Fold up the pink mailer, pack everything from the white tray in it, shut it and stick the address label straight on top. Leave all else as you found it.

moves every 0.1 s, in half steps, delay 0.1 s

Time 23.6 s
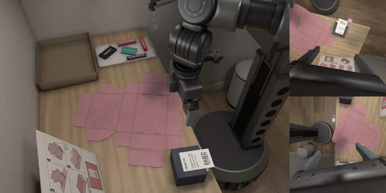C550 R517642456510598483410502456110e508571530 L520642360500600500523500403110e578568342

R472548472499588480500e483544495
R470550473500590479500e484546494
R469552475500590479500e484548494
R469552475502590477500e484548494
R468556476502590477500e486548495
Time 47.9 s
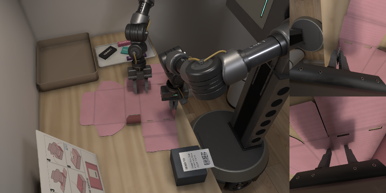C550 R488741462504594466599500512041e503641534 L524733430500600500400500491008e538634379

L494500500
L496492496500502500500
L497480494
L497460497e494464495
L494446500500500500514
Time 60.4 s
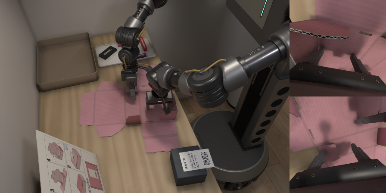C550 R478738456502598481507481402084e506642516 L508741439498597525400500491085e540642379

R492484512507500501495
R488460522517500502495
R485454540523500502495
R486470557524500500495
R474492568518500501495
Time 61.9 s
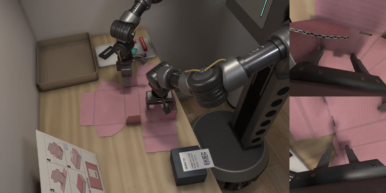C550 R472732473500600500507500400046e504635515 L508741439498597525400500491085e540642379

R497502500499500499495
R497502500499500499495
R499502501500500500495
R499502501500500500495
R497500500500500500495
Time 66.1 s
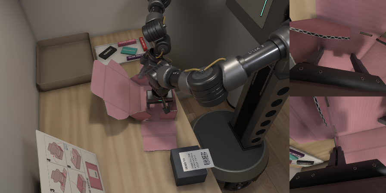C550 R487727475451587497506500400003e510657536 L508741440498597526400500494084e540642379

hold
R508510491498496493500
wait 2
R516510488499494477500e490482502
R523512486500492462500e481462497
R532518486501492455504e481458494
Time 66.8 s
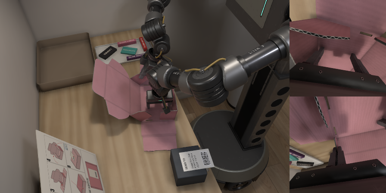C550 R487727475457590497506500400003e509656535 L508741440498597526400500494084e540643379

R542522487501492455500e487468491
R546526488499494459500e491480492
R543530488498494466504e494488495
R540534488496496478500e498496496
R535536488e503506500
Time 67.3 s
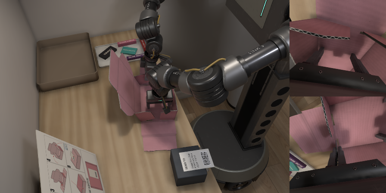C550 R495732475483599500508501400004e506647533 L508741440498597526400500494084e540643379

R525528490497496492500
R514518491497494492504
R508512491
R507510493497496494500
hold
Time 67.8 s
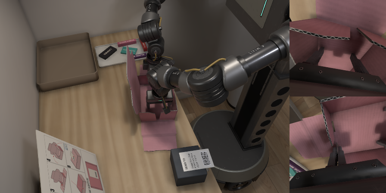C550 R498735475485599499508500400004e506648532 L508741440498597526400500494084e540643379

hold
hold
R508512491
R512516492 L500514494500494500503
R512516492 L502482489498480496500
L508444483498466493505
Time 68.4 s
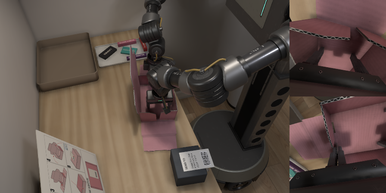C550 R499736475485599499508500400003e506648532 L508741439498597526400500492087e540643379

R504508496498498496504 L508412483500460492500
L512408481500460492503e502450462
L510422477498460490500e505454464
L511444470498460490500e510466466
L509468460499460489500
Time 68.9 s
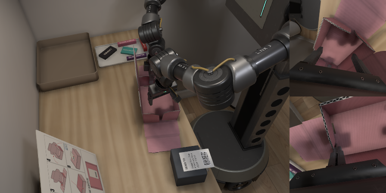C550 R499736474486599498509499400002e506649533 L511721434496597524409507458092e542633369

L510488453499462489504
L510496447498462490500
L512496448498462490500
L510496447498460490500
L510496450500460492505
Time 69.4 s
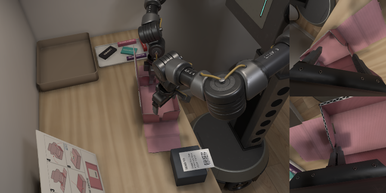C550 R499736474486599498509499400002e506649533 L514718422497598522430513430096e547631360

L508498450500462492500
L505500450498462490500
L498502449498462490500
L491504451500462492505
L486506450500462492500e513496482
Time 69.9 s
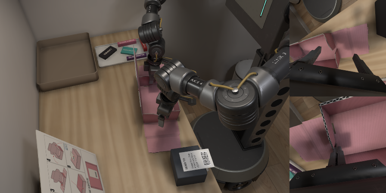C550 R499736474486599498509499400002e506649533 L514717409497598520459517410106e553631352

L486508450498460490500
L486508450498462490500
L484510453500462492504
L468526458498468493500
L453542465497474494500
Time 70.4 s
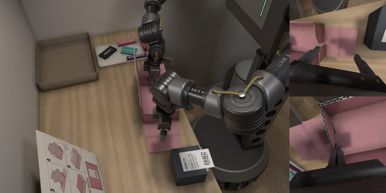C550 R499736474486599498509499400002e506649533 L511720396499598519493518402110e556631348

L456540477498482496500
L471526487500490497500
L488512495
L497504497
hold
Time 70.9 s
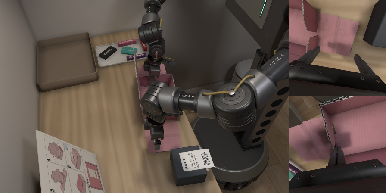C550 R499736474486599498509499400002e506649533 L503727392500598518505518402110e553635354

hold
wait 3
L500498500
hold
hold
hold
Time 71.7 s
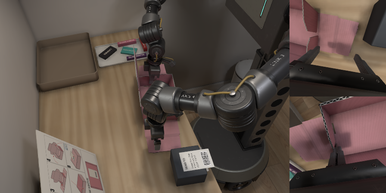C550 R499736474486599498509499400002e506649533 L503726392499598518504518402110e553635353

R504506501496500496490 L501530496507496501500
R504506501491500495500 L504556493514494502500
R503506503490500496500 L506560497517494502500
R504506501491500498500 L500542506514498502500
L498522520513500501500
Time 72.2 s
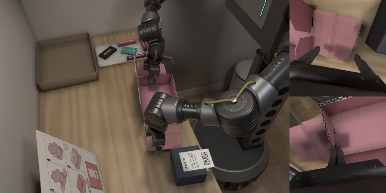C550 R499736474487599494509495401002e506649536 L504735391498597525507525403110e556641352

L497504527513500501500
R503506500498500496500 L497484521513500501500e503492494
L502474510514500502500
R503508500500500497500 L505458507519500503500
R504508498503498497500 L512448511523500502500
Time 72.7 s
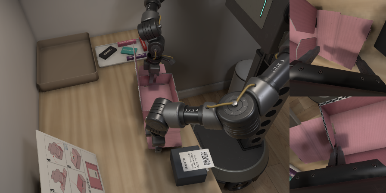C550 R499736474487599491509493401002e506650538 L504735395497593536507536407110e557642351

R504508498506498497500 L514434518526500502500
R504506498507498498500 L517426526528500501500
R504506498508498497500 L519422542526500502500
R504506498508498497500 L520426556521500500500
L513438572516502501500
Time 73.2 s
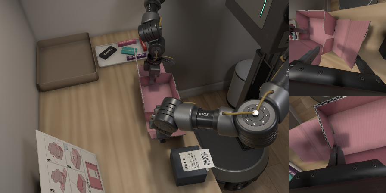C550 R499736474486599495509497400002e506649535 L508718401495583555506555417110e566639342

L508454583e490496508
L503470589504500498500e476500521
R501506501500500497500 L497480589
L494490581
L492498574
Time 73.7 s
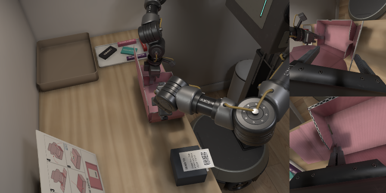C550 R500736474487599498510499400002e506649532 L509707421495579561506561421110e563638345

L493510567500500500500
L495522563497500500500
L497536551490500499500
L498548541484500499500
L497552527480500498500
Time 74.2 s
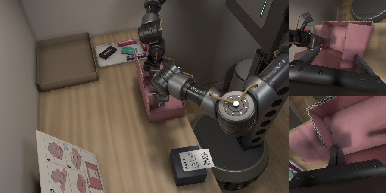C550 R500736474486599499509500400002e506649532 L508710437495581558506558419110e555642355

L498552517477500498500e470504545
L500550508477500498500e472500542
R503508500 L501542501482502499500
L501504490501502499500
L503462473521500500500
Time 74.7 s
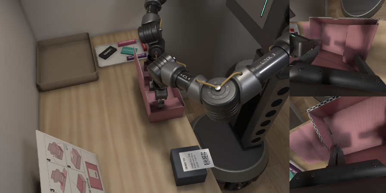C550 R500736474487599499509500400002e506649532 L508719441496592540507540408109e546642366

L504438442534500501500
L506438416533500503500
L507466403528500501500
L507496403524500500500
L503530416521500500500
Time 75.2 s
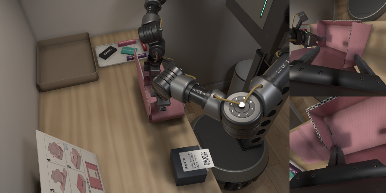C550 R500736474486599499509500400002e506649532 L509708426495582557506558418110e559639348

L503554435517500502500e538520475
L503570464513500501500
L501568490513500501500
L498540520517500502500
L496506537523500502500
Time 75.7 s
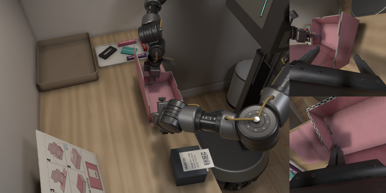C550 R500736474486599499509500400002e506649532 L510720413495572569505569428110e568646344

L495480547520500502500
L497470548513500501493
L496472543507500501500
L496480531503500500482
L498492514
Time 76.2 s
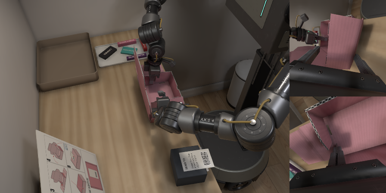C550 R500736474486599498509499400002e506649532 L509717423494562578504578438104e568650346

L499502501500500500488
L501508493
L500512492501500501487
L500514492
L500512492500500500488
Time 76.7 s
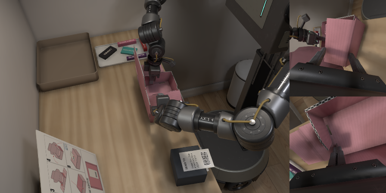C550 R500736474486599498509499400002e506649533 L509718424494562578504579438067e568651346

L501512490
L500512492
hold
hold
hold
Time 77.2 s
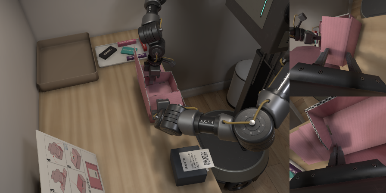C550 R500736474486599499509500400002e506649532 L509720422494562578504579438055e568652347

L499502507500484500500
L499502513499470499500
L504504514487474496500
L501504514474488496500
L496506513466498493500e460472515
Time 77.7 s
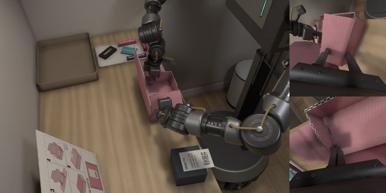C550 R500736474486599498509500400002e506649532 L510721423484565575514576437055e573655344

L498508509464500492500
L499508507463500493500
L502510504463500493500
L502512504464500495500
L500514503464498495500
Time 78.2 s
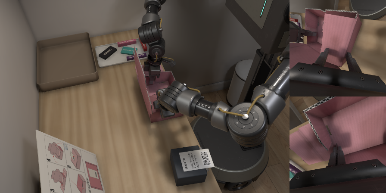C550 R500736474486599498509500400002e506649532 L509722425487585551519553417055e562648350

L500516506463498496500
L500518506462498498500
L500520503460498499500
L501522501462498500500
L501526501460498502500
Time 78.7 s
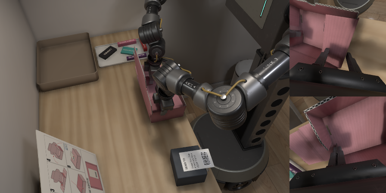C550 R500736474486599499510500400002e506649532 L510726426489597521522523405055e550645363

L501530501462500506492
L503530497472500513500e481506545
L504530493485500519482e502514510
L504532490493500526500e515524489
L504532493494500530490
